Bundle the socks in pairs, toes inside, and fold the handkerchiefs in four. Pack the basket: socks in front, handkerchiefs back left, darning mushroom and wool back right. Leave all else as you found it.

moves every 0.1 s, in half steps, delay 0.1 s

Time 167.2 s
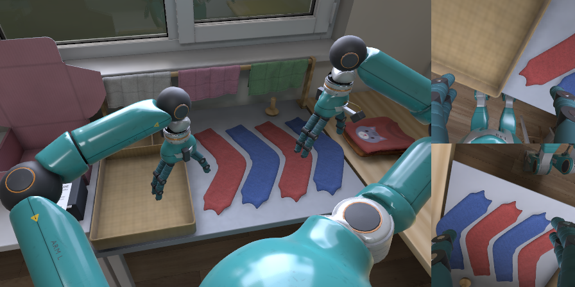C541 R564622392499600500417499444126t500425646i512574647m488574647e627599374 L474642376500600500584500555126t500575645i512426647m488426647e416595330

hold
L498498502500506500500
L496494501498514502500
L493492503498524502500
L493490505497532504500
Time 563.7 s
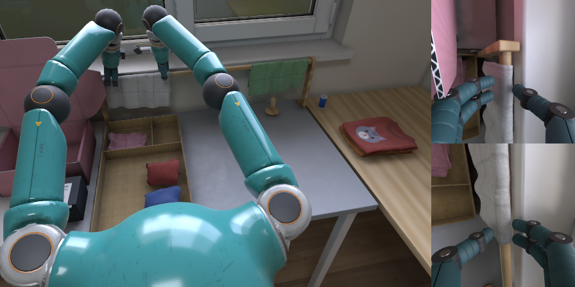C541 R448620483492591542483458589024t500479646i512520647m488520647e498594406 L408620476474589537490460591024t500521646i512480647m488480647e400591387

R499508504 L497508504
hold
R500502500
hold
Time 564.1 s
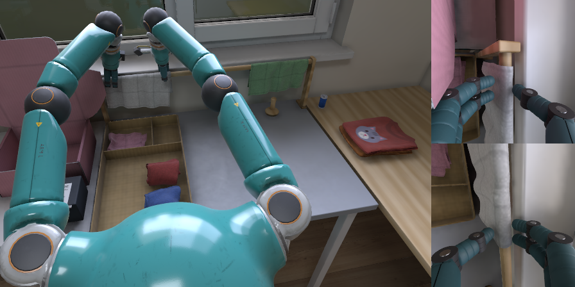C541 R448622484492591542483458589024t500479646i512520647m488520647e498595406 L407622476474589536490460591024t500521646i512480647m488480647e400592387

hold
R500500500504500501500 Lt500498500i500501500m500501500
R500500498510498502500 Lt500495498i500504499m500503499
R502500498512500502500e554496517 Lt500497500i500502500m500502500
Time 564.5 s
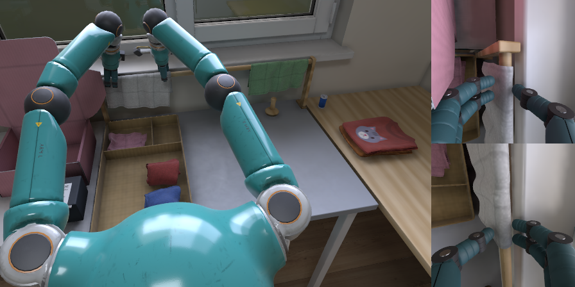C541 R448622484492590544483456588024t500479646i512520647m488520647e500595407 L407622476474589537490460591023t500521646i512481647m488481647e400592387

R500502498510500504500 Lt500496499i500503499m500503499
R498502498510498504500 Lt500498500i500502500m500502500
R500502498512500502500 Lt500495500i500504500m500504500
R500500498512500502500
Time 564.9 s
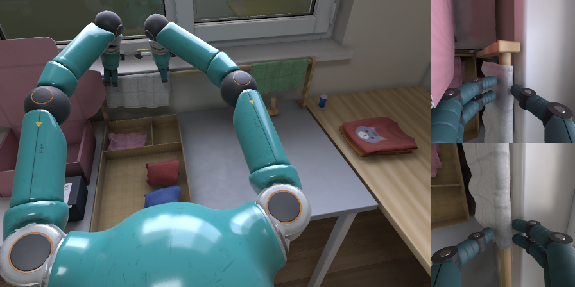C541 R448622484490585551484448584024t500479646i512520647m488520647e510595410 L407621476474589537490460591018t500519645i512484646m488483646e400592387

R500500498510498502500 Lt500497500i500504501m500504501
R500502500510498502500 Lt500500499i500504500m500504500
R500502500512500502500 Lt500500499i500505500m500504500
R500500498512500502500 Li500505500m500505500
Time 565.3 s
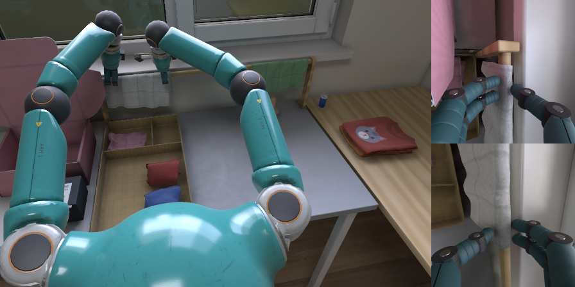C541 R448622484489581558484441579024t500479646i512520647m488520647e516595412 L407621476474589537490460591014t500519646i512488647m488488647e400592387

R500500498510500502500 Li500505500m500505500
R500502498506500501500 Li500506500m500505500
Li500507500m500506500
Lt500499500i500507499m500507499
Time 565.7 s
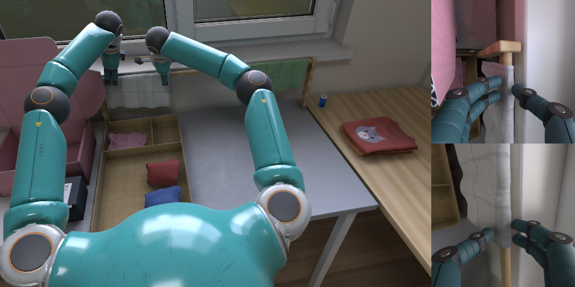C541 R448622483488577563485436575024t500479646i512520647m488520647e520596412 L407621476474589536490460591013t500520646i512491648m488490648e400592387

Li500502499m500508499
Lt500498499i500505498m500504498
L499504504500500498500t500494498i500508497m500507497
R498502502 Lt500491497i500509496m500509496
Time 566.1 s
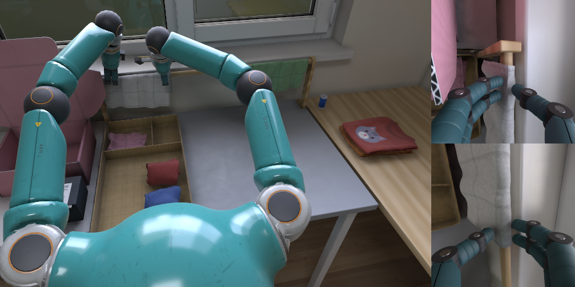C541 R448622483488577563485436575024t500479646i512520647m488520647e520596412 L407621476474590536490460591012t500520646i512492648m488491648e400592387

R497502504 L499504504500500500500
hold
hold
Lt500496499i500506498m500507497
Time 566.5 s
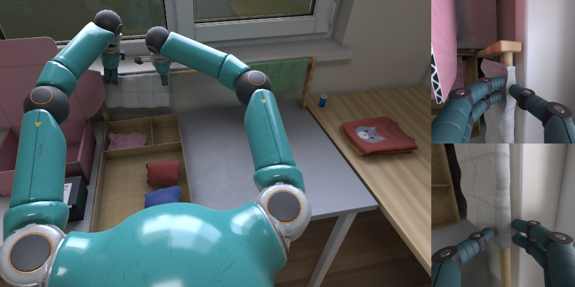C541 R448622483488577563485436575024t500479646i512520647m488520647e519596412 L407621476474590536490460591006t500516644i512495646m488492648e400591387

hold
hold
hold
hold
